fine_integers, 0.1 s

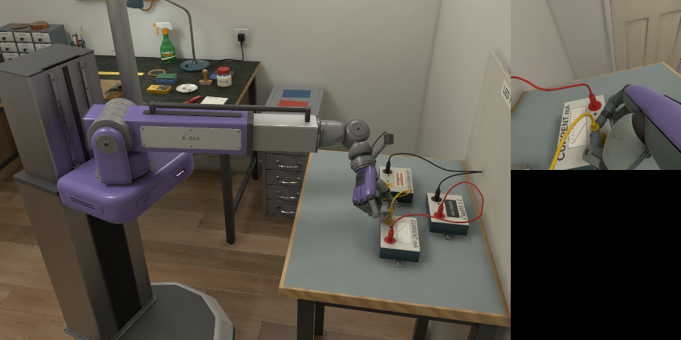R 745 197 57, 73 1 -69, -9 -99 -11, 0, tips 18 37 103, 19 60 104, 7 32 71, -8 29 64, -17 31 57. Base. Camera 948 -793 800, -44 73 -53, 87 50 -3
74518,19678,5732,-28151,1949,-12122,0,1798,3744,10313,1899,5962,10430,700,3222,7077,-801,2908,6444,-1702,3066,5693,0,0,0

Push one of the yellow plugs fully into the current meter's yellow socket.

74537,19674,5662,-28154,1953,-12111,0,1802,4307,10046,1999,5362,10129,700,3222,7177,-780,2952,6345,-1643,3083,5838,-13,-2,0
